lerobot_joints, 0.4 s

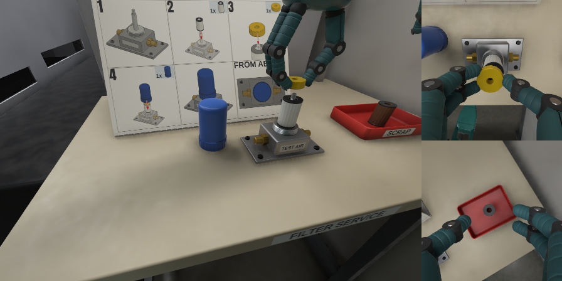R joints 67 78 -41 98 -107 87 -40, 553 -394 202, 37 -11 -92, -28 -96 0, 52, tips 0 -35 145, 12 34 147, -12 34 146. L joints 98 3 -57 52 73 -99 165, 489 -136 135, 0 0 -100, 17 -99 0, 24, tips 0 21 145, 12 -20 147, -12 -21 146. Torso joints 472. Base. Head 0 35. Camera 196 0 220, 82 0 -58, 0 -100 0
{"right_j1.pos": 67.0, "right_j2.pos": 77.5, "right_j3.pos": -40.6, "right_j4.pos": 97.8, "right_j5.pos": -107.3, "right_j6.pos": 87.1, "right_j7.pos": -40.0, "right_grip.pos": 41, "right_thumb_x.pos": 0.0, "right_thumb_y.pos": -34.8, "right_thumb_z.pos": 145.1, "right_index_x.pos": 11.5, "right_index_y.pos": 33.8, "right_index_z.pos": 146.6, "right_middle_x.pos": -11.5, "right_middle_y.pos": 34.0, "right_middle_z.pos": 146.4, "left_j1.pos": 97.7, "left_j2.pos": 3.0, "left_j3.pos": -57.0, "left_j4.pos": 51.7, "left_j5.pos": 73.0, "left_j6.pos": -98.6, "left_j7.pos": 164.8, "left_grip.pos": 19, "left_thumb_x.pos": 0.0, "left_thumb_y.pos": 20.8, "left_thumb_z.pos": 144.7, "left_index_x.pos": 11.5, "left_index_y.pos": -20.5, "left_index_z.pos": 146.7, "left_middle_x.pos": -11.5, "left_middle_y.pos": -20.8, "left_middle_z.pos": 145.7, "t1.pos": 472.3, "forward.pos": 0.0, "left.pos": 0.0, "turn_left.pos": 0.0, "pan.pos": 0.0, "tilt.pos": 35.4}

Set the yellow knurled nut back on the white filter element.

{"right_j1.pos": 67.0, "right_j2.pos": 77.5, "right_j3.pos": -40.6, "right_j4.pos": 97.9, "right_j5.pos": -107.4, "right_j6.pos": 87.1, "right_j7.pos": -39.9, "right_grip.pos": 41, "right_thumb_x.pos": 0.0, "right_thumb_y.pos": -35.0, "right_thumb_z.pos": 145.1, "right_index_x.pos": 11.5, "right_index_y.pos": 34.0, "right_index_z.pos": 146.5, "right_middle_x.pos": -11.5, "right_middle_y.pos": 34.1, "right_middle_z.pos": 146.3, "left_j1.pos": 97.5, "left_j2.pos": 2.7, "left_j3.pos": -57.0, "left_j4.pos": 51.7, "left_j5.pos": 72.8, "left_j6.pos": -98.2, "left_j7.pos": 164.9, "left_grip.pos": 8, "left_thumb_x.pos": 0.0, "left_thumb_y.pos": 7.0, "left_thumb_z.pos": 139.8, "left_index_x.pos": 11.5, "left_index_y.pos": -9.7, "left_index_z.pos": 143.6, "left_middle_x.pos": -11.5, "left_middle_y.pos": -9.0, "left_middle_z.pos": 141.7, "t1.pos": 472.3, "forward.pos": 0.0, "left.pos": -0.1, "turn_left.pos": 0.0, "pan.pos": -0.1, "tilt.pos": 35.4}
